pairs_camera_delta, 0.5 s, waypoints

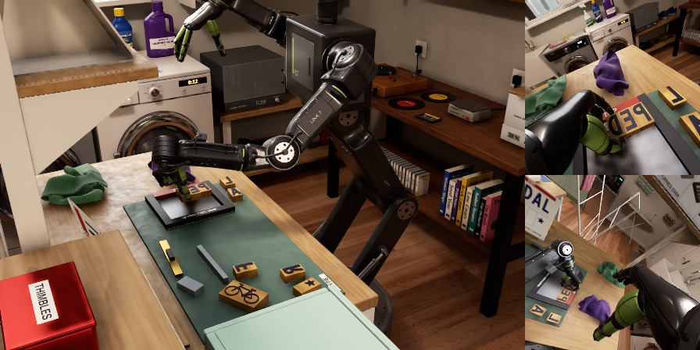R -165 -327 1549, 2 90 44, -94 17 -30, 96, tips 15 -12 123, 21 106 124, 4 106 125, -13 107 122, -28 104 102. L -224 42 1610, 27 78 57, 47 41 -78, 32, tips 14 -13 125, 14 -77 126, 6 -45 63, -10 -43 56, -22 -42 51. Base. Camera 788, -2 -90 -44

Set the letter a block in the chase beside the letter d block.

R: position x=+0 y=+0 z=+0 | L: position x=-1 y=-1 z=-1 grip=+5 thumb thumb_x=+1 thumb_y=+2 thumb_z=+0 index index_x=+1 index_y=-6 index_z=+0 middle middle_x=+0 middle_y=+1 middle_z=+10 ring ring_x=+0 ring_y=+3 ring_z=+7 little little_x=+1 little_y=+3 little_z=+6 | base forward=+0 left=+0 turn_left=+0.0
